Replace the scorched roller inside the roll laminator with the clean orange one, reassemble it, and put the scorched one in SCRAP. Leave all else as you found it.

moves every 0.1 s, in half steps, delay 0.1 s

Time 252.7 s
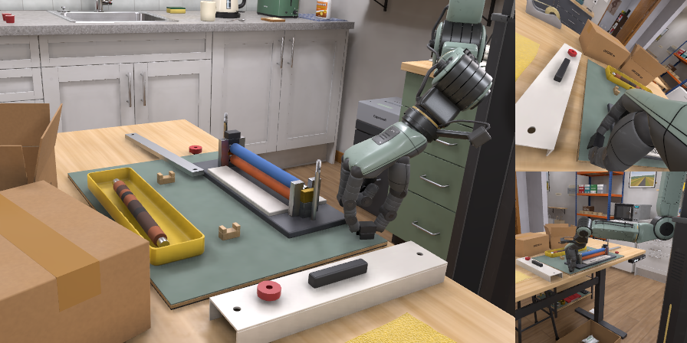C521 R549596451496600499402496483010t520535648i521576650m508552587r487549577e606536543

R498496500t502525492i504475491m500500496r500500497
R498480500m500500496r500500497
R498462500502498502500t503526492m500500496r500500497
R493438505503492505500m500500496r500500497
R486420509507488507500m500500496r500501497
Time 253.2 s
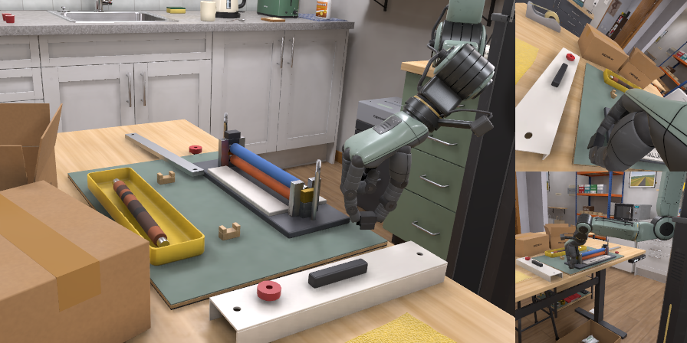C521 R548587451494600500402495480010t519535649i521576650m508553581r487549573e606536543

R475412513510482512500
R464412517511476515500m500501497r500501497
R455416524513474515500
R447426528513474515500
R441444531511478515500m500501499r500502499
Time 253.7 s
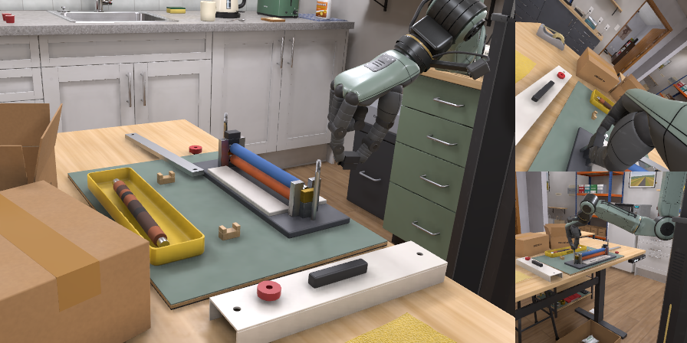C521 R536564457481598508410486458010t519535649i521576650m508554577r487550569e606536545

R443468531510482512500
R456504524508488510500
R471538515505492507500
R486562507
R498570502500498502500
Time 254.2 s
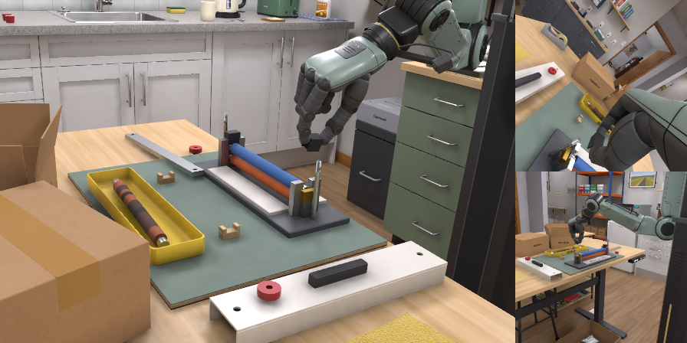C521 R526567463473596511417483448011t519535649i521576650m508554576r487552568e608536547

R500558500
R500538500
R502518500
hold
hold
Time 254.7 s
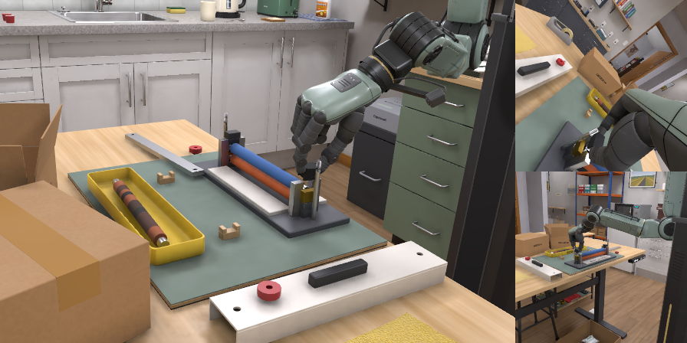C521 R526576463472595511417482447011t519535649i521576650m508554576r487552568e609536549

R500500500
hold
R498502500496502497500
R496504501493502496500
R498506502495502497500
hold
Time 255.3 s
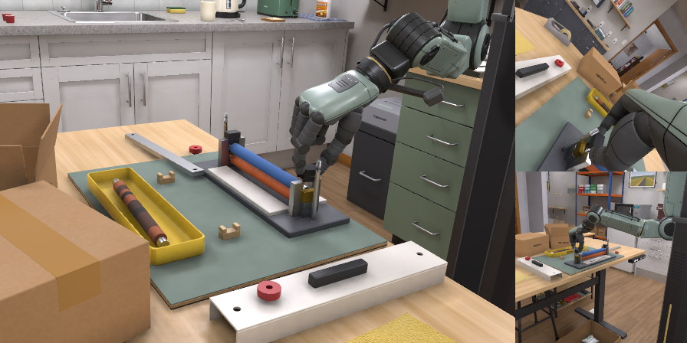C521 R525577463475596508416482449011t519535649i521576650m508554576r487552568e609536549

R504502501
R504502501502500498500
R500502500505500493500
R496500497506500489500
R495500497509500487500
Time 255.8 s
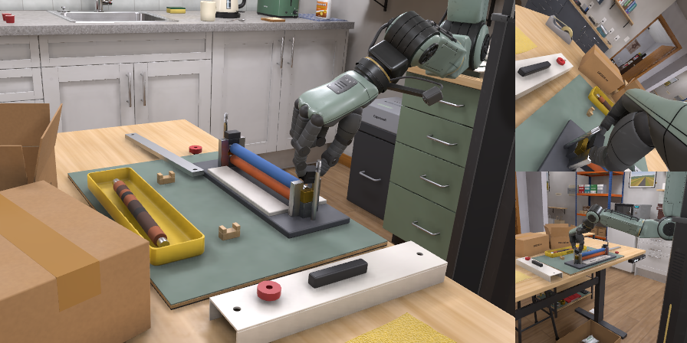C521 R526578463479597511415487449011t519535649i521576650m508554576r487552568e608536547

R493502496509500487500
R492500498506500491500
R493500503501500494500
R495502505495500495500
R495502505491500494500
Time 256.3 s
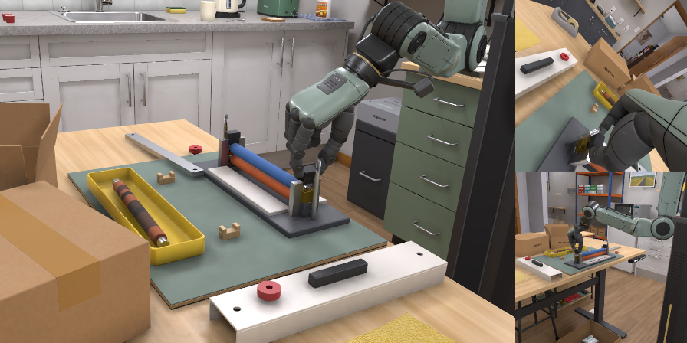C521 R525578463487598514414496448011t519535649i521576650m508554576r487552568e605536543

R495502505489500494500
R495502505487500493500
R497502504487500493500
R497502504487500491500
R495506503485500491500
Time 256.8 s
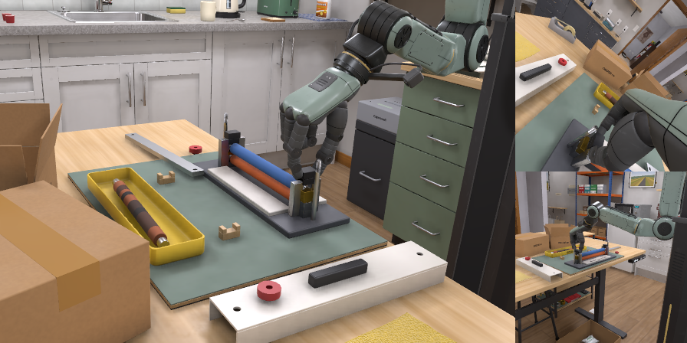C521 R524579464496600501414497449011t519535649i521575650m508554576r487552568e607536545

R495508503487500493500
R497506504491500496500
R498506502495500497500
hold
hold
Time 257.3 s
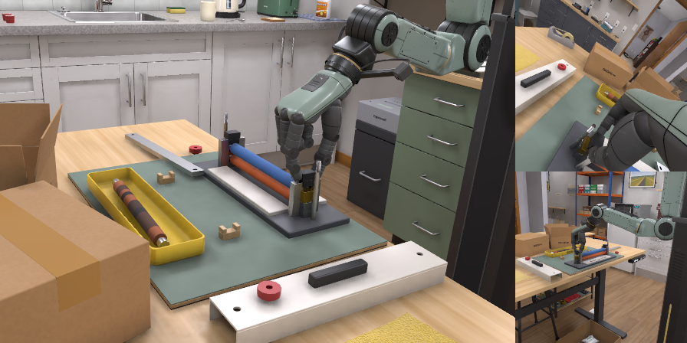C521 R524580464499600495414497449011t519535649i521575650m508554576r487552568e608536546

R498500500500500500500
hold
hold
hold
R500500500500500500500
hold
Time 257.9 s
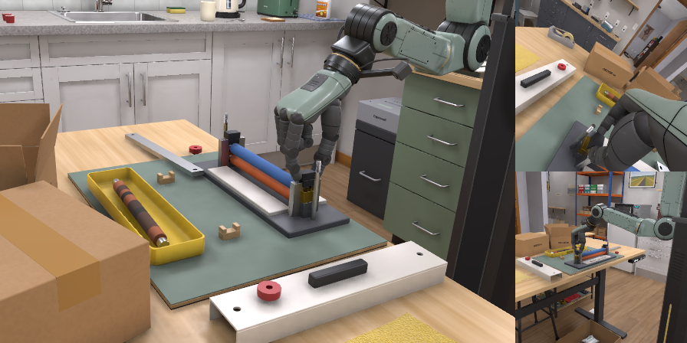C521 R524580464500600495414497449011t519535649i521575650m508554576r487552568e608536546

hold
hold
Rt504525492i504478492r500500499
R500504500t502512497i502489497
R500506500t500499500i500499500r500500501
R500506498500502502500i499500500r500500501
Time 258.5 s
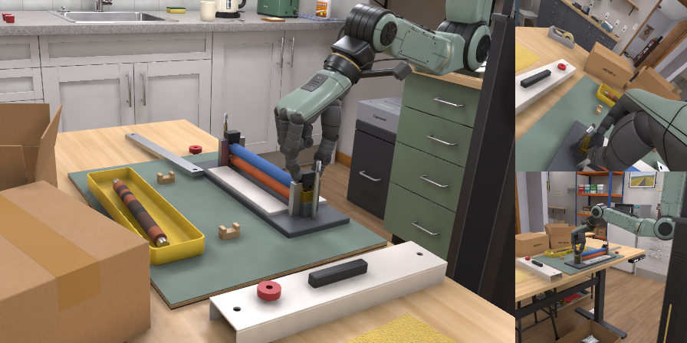C521 R524580464500600495414497449013t519534649i521577650m508554576r487552568e608536546

Rt500499500i499500500
R500508500500500500500i500501500
Rt501499500i500501499
Rt501495500i500506499m500500501r500499501
R502504500t501492500i499507499m500498505r500498505
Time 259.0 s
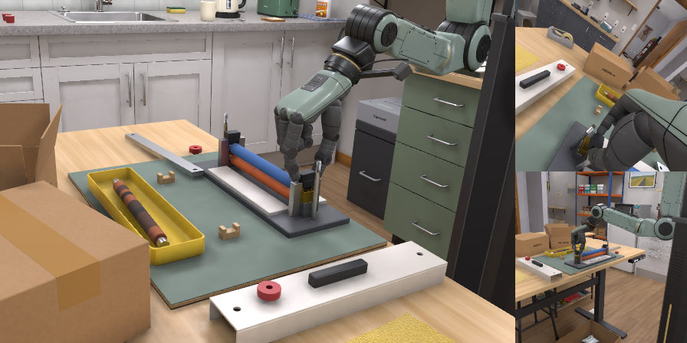C521 R523580464499600494414496449015t519532648i521579650m508554576r487551568e608536546

R502494500i499506500m500500507r500497508
R502480500t500493501m500500507r500498508
R500464500t500499501m499500507r500499506
R500456500t500502500m499500503
R500462500m500500503r500500502
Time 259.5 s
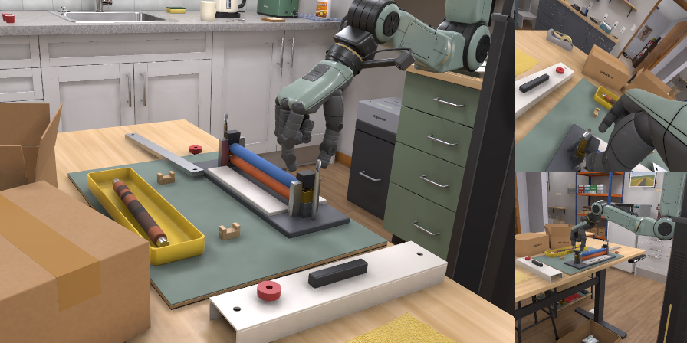C521 R524573464499600494414496449025t520525649i520585650m508553586r487548579e607536546

R500474500m500500502
R500488500m500499503
Rm500500502
Rm500500502
R500500500
hold
Rt499496501i500505502m500500505r500500501
Rt499484503i502519503m499502523r500498516
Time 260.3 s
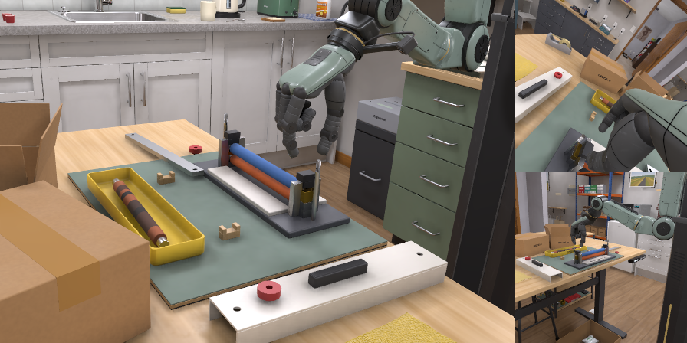C521 R524569464499600494414496449023t520527649i520586650m508552590r487548580e607536545

Rt500471501i504529501m497526549r498513546
Rt501468498i505527498m497564552r497547562
Rt501476496i506521496m499561533r496576546
Rt500487497m500541509r499556519
Ri502506499m500520500r501528501
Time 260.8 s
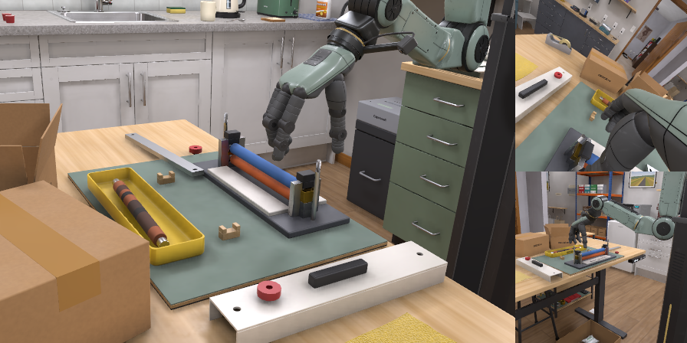C521 R524569464499600494414496449108t520490648i526622649m505612650r483606648e607536545

Rr501513498
hold
hold
R487492512t500507501i500498501m500497500r500498500
R472484527t500510501i500494501m500493500r500494500
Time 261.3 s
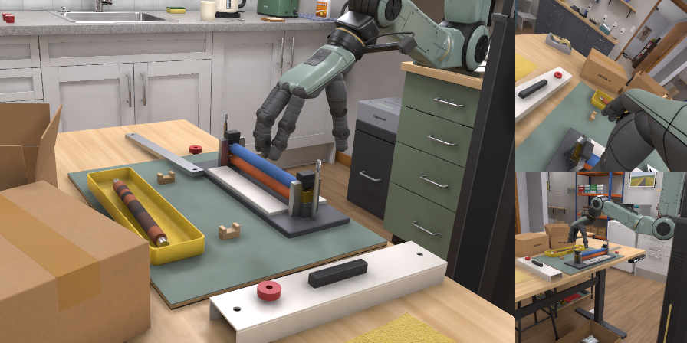C521 R523569464499600495414496449115t519487647i527626649m505626650r484626646e607536545

R452482546t500512501i500491501m500491500r500491500
R435484562498498498500t500511500i500490500m500490500r500490500
R424486573t500511500i500491500m500490500r500489500
R422490574500498500500t500511500i500491500m500489500r500489500
R422494574500498500500t500511500i500490500m500489500r500489500
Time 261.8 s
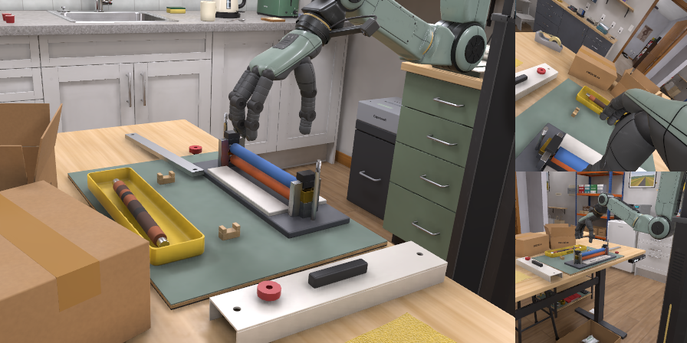C521 R505565482501600493415497448083t520507649i527610650m505609650r484609646e601536542

R422496576498498498500t500511500i500489500m500489500r500490500
R422500576t500511500i500489500m500489500r500489500
R422502576500498500500t500510500i500489500m500489500r500489500
R422506574500498500500t500508500i500489500m500489500r500489500
R422508574498498498500t500501500i500494500m500498500r500495500
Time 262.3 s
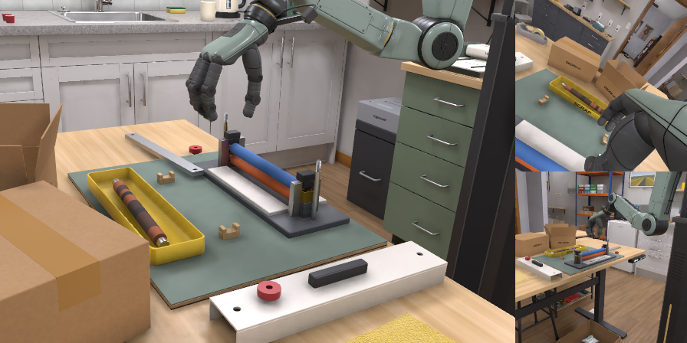C521 R486565501502600492416497446052t520522649i527594650m505593650r484594646e586534541

R422512574498498498500t500504500i500497500m500499500r500495500
R422518574500498500500t500498500i500498500m500499500r500498500
R424524575500498500500t500502500i500496500m500495500r500497500
R427530571498498500500t500502500m500495500
R432540566498498500500t500510499i500495499m500499500
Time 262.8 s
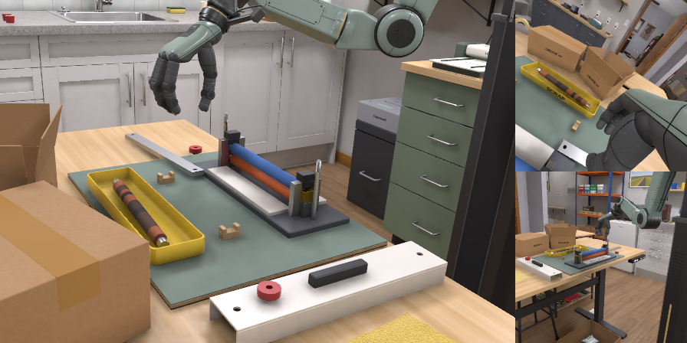C521 R464570522505599490417498444044t520524649i527587650m505588650r484587646e566528547

R435550560500498500500t500501500i500499500m500499500
R447560549t500499500
R462568537
R477564524500500500500
R487552512
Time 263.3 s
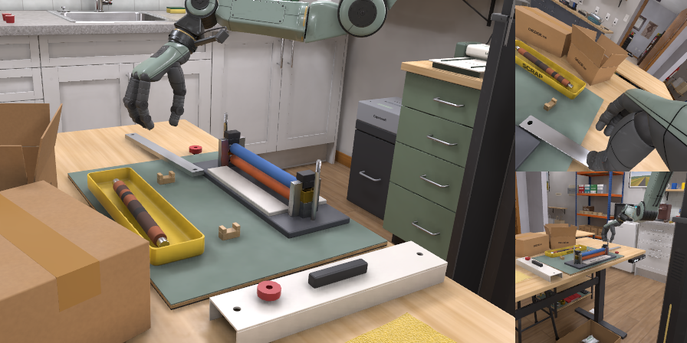C521 R450586536507599489418499442040t520527649i527585650m505586650r484587646e551519552

R495532503
R500512500
R502502498
hold
hold
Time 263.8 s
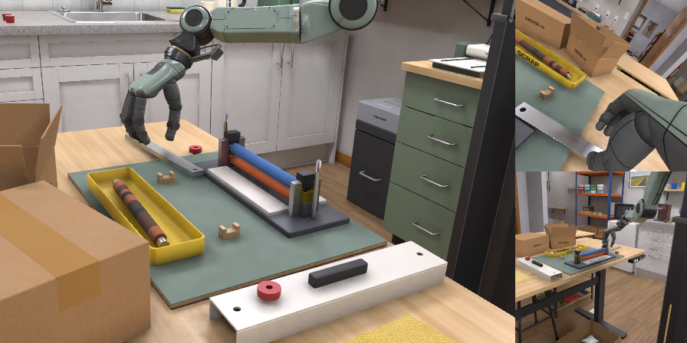C521 R449591537507599489418499442040t520527649i527585650m505586650r484587646e550519553

R502508500500496500500
R507522505500490500500
R509528508500490500500
R505526503500494500500i500499500r500499500
R502522500t500503500i500495500m500497500r500496500
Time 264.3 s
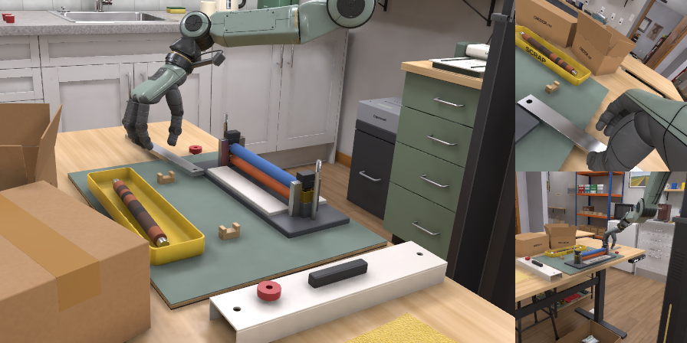C521 R450596538507599489422499438040t520527649i527585650m505586650r484587646e548517554

R500520500t500505500i500494500m500495500r500494500
R500516500i500494500r500494500
Rt500504500i500494500m500495500r500494500
Rt500504500i500494500m500495500r500494500
Rt500504500i500497500r500494500
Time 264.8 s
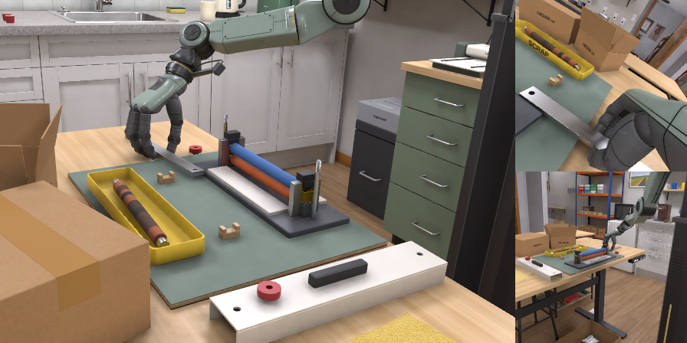C521 R450600538507599489422499437028t520532649i527577650m505580650r484578646e547516554

Rt500499500i500499499m500495500r500494500
Rm500495500r500499500
Rm500495500
R502502500t500508499i500496500m500501500r500498499
Rt501518496i500491498m500499499
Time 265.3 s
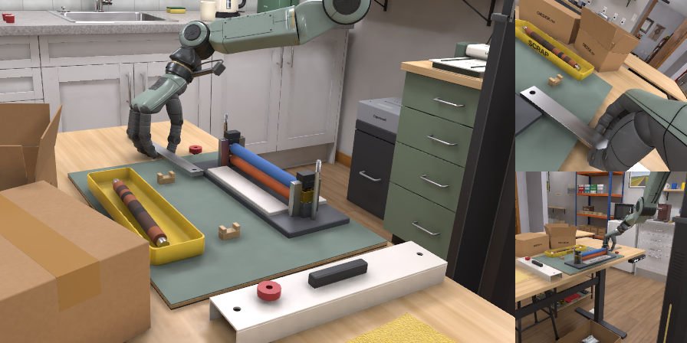C521 R450600538507599489422499437026t520530649i527576650m505574650r484574646e547516554

Rt502525493i500487496m500496498r500497499
Rt502524493i500487496m500495498r500497499
Rt502524493i500486496m500494498r500496499
hold
R500498498
R500490498
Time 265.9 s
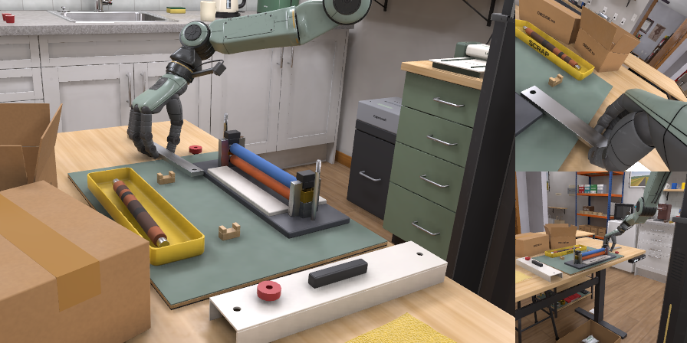C521 R450600538507599489422499437022t520533649i528575650m505574650r484573646e547516554

R500484500
R498482502
R498482500
R500480500
R500486500
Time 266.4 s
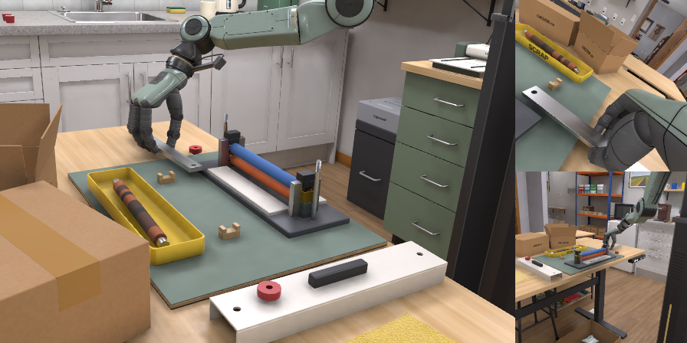C521 R450596538507599489422499437022t520534649i528576650m505575650r484573646e549518554

hold
hold
R502484498
R505470495t500524493i499485495
R515460489
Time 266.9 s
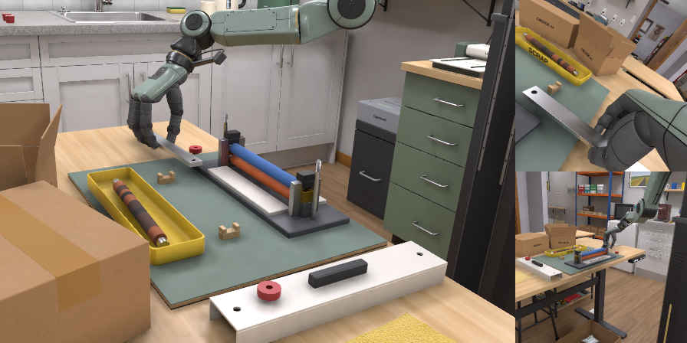C521 R451592537507599489422499437022t520534649i527576650m505575650r484573646e550519553

R522454482
R529452475
R536456471502500500500
R539462467
R542464465
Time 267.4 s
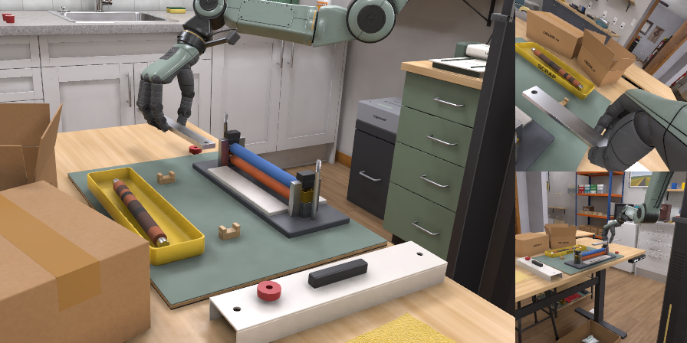C521 R459580530506599490422499437022t520534649i527576650m505575650r484573646e562525549

R542466465
R542470464500500500500
R544472464
R546472462
R546474462500500500500
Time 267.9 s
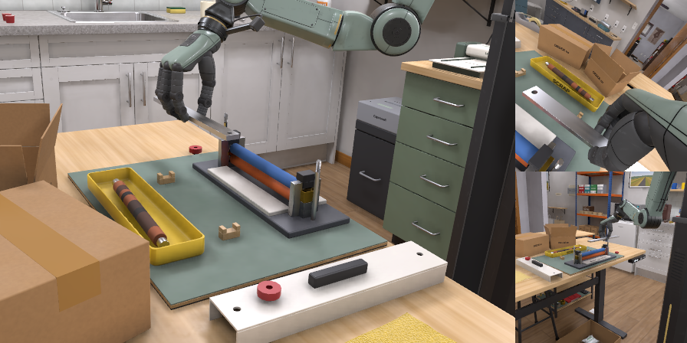C521 R471572520506599491422499438022t520534649i527576650m505575650r484573646e573530546

R544476462500502500500
R546478462
R547478460500500500500
R547480460
R547482460500500500500
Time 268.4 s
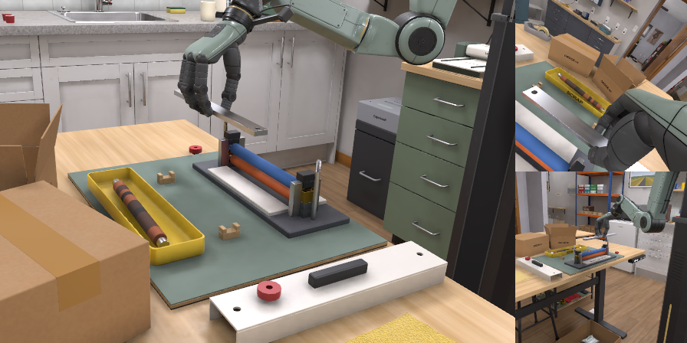C521 R484566509505600491421498438022t520534649i527576650m505575650r484573646e585533543

R547484460
R547484458
R549486461500500500500
R549490461t499523493
R549494461
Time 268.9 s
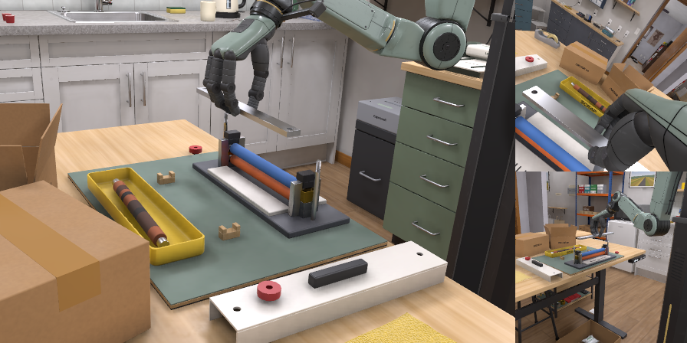C521 R497562498504600492421498439022t520534649i527576650m505575650r484573646e595535542

R547500460
R539514467500502500500
R529524475
R517526487
R505520497
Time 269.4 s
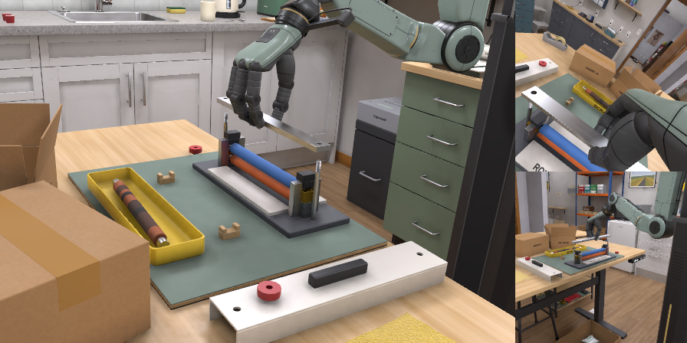C521 R507566490504600492420498440022t520534649i527575650m505575650r484573646e603536544

R500512500
hold
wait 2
R500500502
R500504502
R500508500498500502500
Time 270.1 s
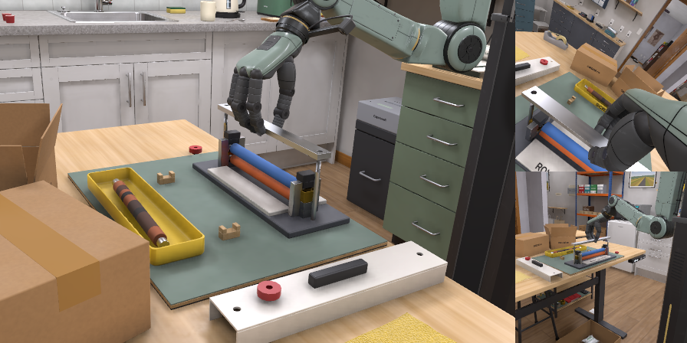C521 R507568490504600492420498439022t520534649i527575650m505575650r484573646e604536544

R500510500
R502508500500500500500
R500508500
R500508500
R500508500
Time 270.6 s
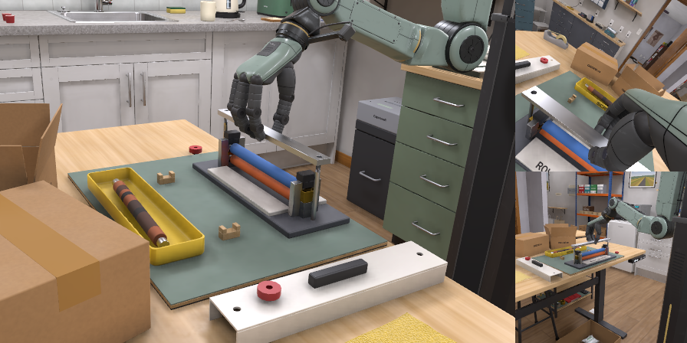C521 R507571490504600491420497439022t520534649i527575650m505575650r484573646e605536544

R500508500
R500508500
R500508500
R502508500
R502508500
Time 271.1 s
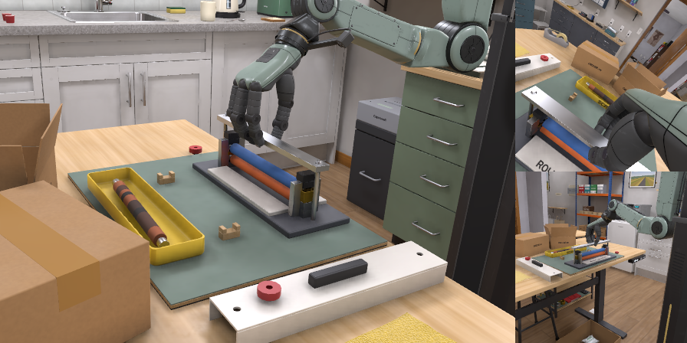C521 R507574490504600491420497439022t520534649i527575650m505575650r484573646e606536544

R500508500
R500508500i500484494
R500508500
R500508500
R500508500
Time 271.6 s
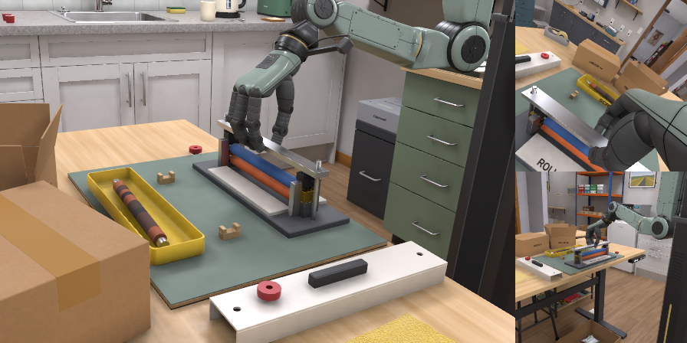C521 R507577490504600491420497440022t520533649i527575650m505574650r484573646e606536545

R500506500
hold
hold
R500502500t499512497i500492498m501497499r500498499
Rt500499500i500499500m500499500r500499500
Ri500501500m500501500r500501500
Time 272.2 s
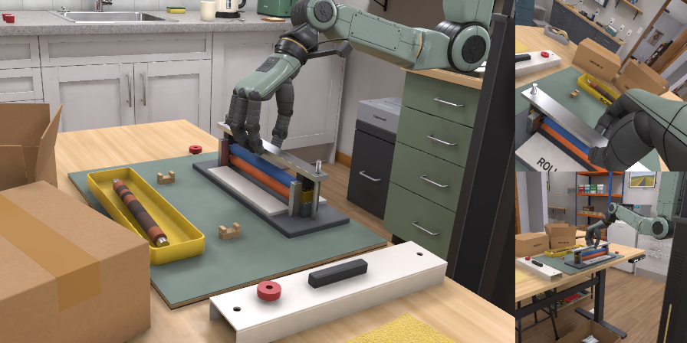C521 R507578490503600491420497440025t520531649i527576650m505575650r484573646e606536545

hold
Rt500501500i500501500m500502500r500502500
Rt500499500i500501500m500502500r500502500
Rt500496500i500505500m500505500r500505500
Rt500492499i500510499m500509500r500511500
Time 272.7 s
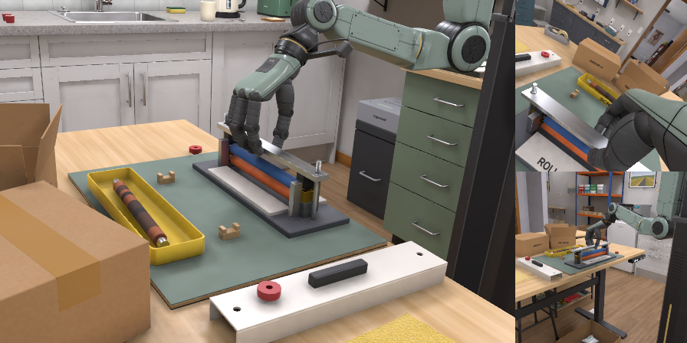C521 R507578490504600491420497440032t520529649i527580650m505579650r484577646e606536545

R500488500t500495500i500508500r500511500
R500474500t500499500i500504500r500507500
R500462500
R500456500
R500462500
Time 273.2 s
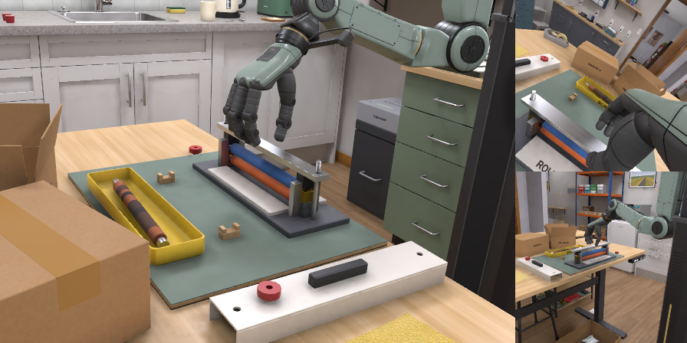C521 R507571490503600491420497440041t520526649i527586650m505585650r484586646e605536544

R500474500
R500486500
hold
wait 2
Rt500499500i500502501m500501500
Rt499491501i501511502m501507501r500494497
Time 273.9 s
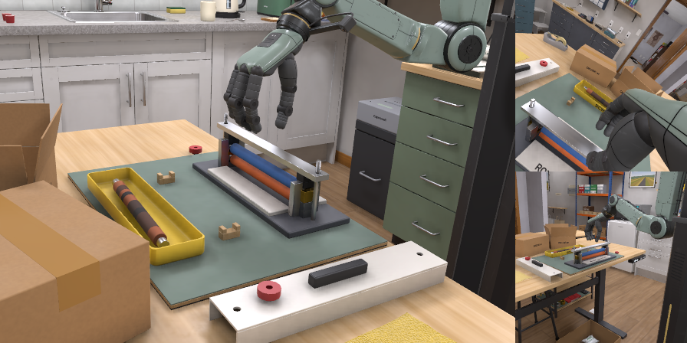C521 R507567490504600491420497440041t520526649i527586650m505586650r484586646e604536544

Rt499477502i501521502m501520502r501474483
Rt500470500i503532499m502531501r502462458
Rt501471497i503528497m503531499r503470448
Rm502521498r502488458
Rt500491498
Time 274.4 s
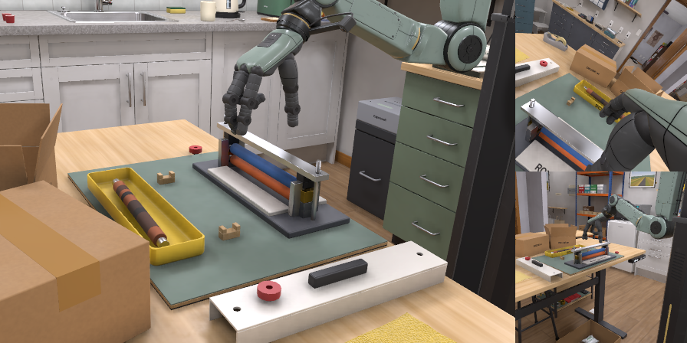C521 R507567490504600491420497440114t520490648i531624649m508623651r486546590e604536544

Rm500503499r500500492
Rr500501495
R500502488t500508501i500497501m500496500r500502496
R501504465500498500500t500512501i500493501m500493500
R500506437502494500500t500511501i500490501m500490500
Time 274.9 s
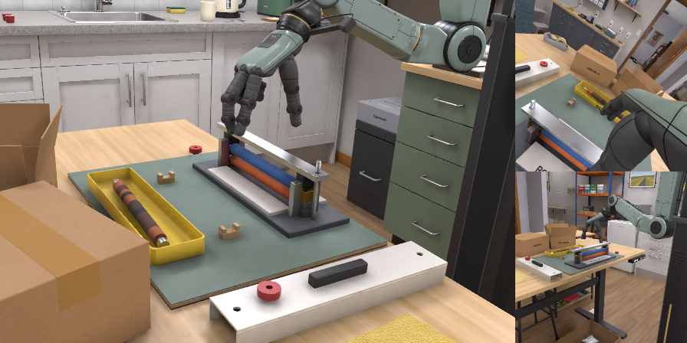C521 R507567487504600491421497439108t520494649i531622650m508622650r487548580e603536543

R502512411502492500500t500509500i500490500m500490500
R503514394502490502500t500509500i500490499m500489500
R504514391502486502500t500510500i500490500m500489500
R504512391502484502500t500511500i500490500m500489500
R502512390502484502500t500511500i500490500m500489500
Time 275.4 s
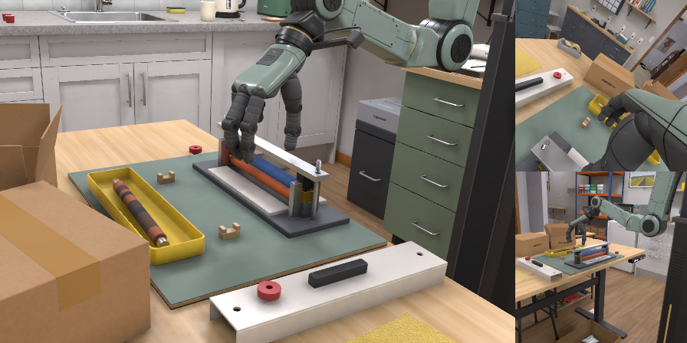C521 R507571459503600495428499430076t520510649i531605650m508605650r487549580e592534535

R502514388502482502500t500510500i500489500m500489500
R502516388501482504500t500509500i500489500m500489500
R504516389501482504500t500509500i500489500m500489500
R504516391502482502500t500509500i500495500m500495500
R504516391502482502500t500502500i500495500m500495500
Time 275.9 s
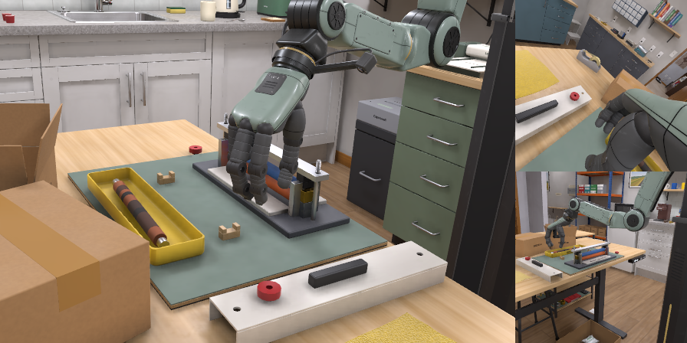C521 R508576428502600498441500419045t520524649i531589650m508588650r487549580e580529518

R502518390502484502500t500503500i500496500m500496500
R500518396500486502500t500502499m500498499
R501520402500490502500t501511498i499494499m500495499r500500497
R503520415500492502500t500500499i500499500m501500500r500499500
R502518439t500498501i500501500m500500501r500500501
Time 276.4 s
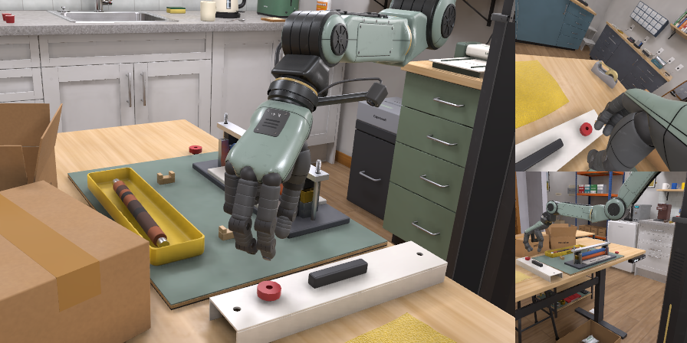C521 R509581400501600501451501413032t520532648i530582650m508583649r487548578e571517497

R499516463498498502500
R499508484
hold
hold
hold
